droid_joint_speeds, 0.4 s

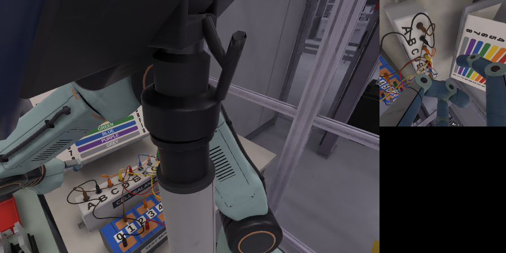R joints -52 17 103 -55 67 116, 423 265 288, 55 -40 -73, 60 -43 68, 45, tips 0 28 103, 27 16 146, -28 16 146. Torso joints 279. Base. Camera -131 301 742, 60 -59 -54, -69 -73 3

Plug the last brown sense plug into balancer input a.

[-0.01, -0.04, -0.05, 0.03, 0.06, -0.07, 0.68, 0.000, 0.000, 0.000, 0.000, 0.000, 0.000, 0.000, 0.000, 0.000, 0.000, 0.000, 0.000, 0.000]
